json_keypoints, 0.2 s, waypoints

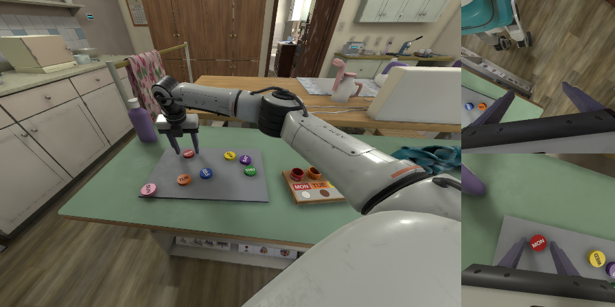R 647 -149 973, 19 -11 -98, -48 -88 0, 65. L 380 269 1183, 0 0 -100, 0 100 0, 128. Head -32 40. Camera 142 -44 1363, 65 -40 -64, -52 -85 0
{"right": {"points": [624.4, -136.7, 1090.0, 668.0, -112.0, 973.0, 626.9, -186.6, 972.9]}, "left": {"points": [380.2, 269.4, 1303.5, 380.0, 343.3, 1183.4, 380.1, 195.3, 1183.5]}, "head": [-0.550, 0.698]}

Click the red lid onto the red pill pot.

{"right": {"points": [624.4, -136.6, 1080.0, 668.0, -112.0, 963.0, 626.9, -186.6, 962.9]}, "left": {"points": [380.2, 269.3, 1303.5, 380.0, 343.2, 1183.4, 380.3, 195.2, 1183.5]}, "head": [-0.547, 0.701]}
